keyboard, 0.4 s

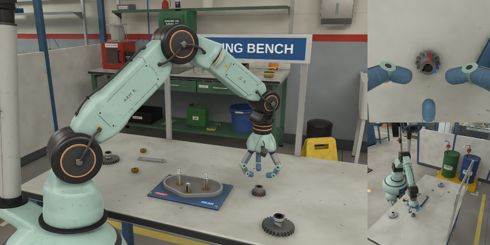R 239 510 1060, -1 100 0, -80 -1 60, 46, tips 0 -31 133, 27 16 133, -27 16 132. Base. Camera 581, -1 29 96, 100 2 0

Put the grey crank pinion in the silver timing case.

> d1 f24 w1 q1 x5 thumb 0 2 0 index -3 -2 -1 middle 3 -2 0
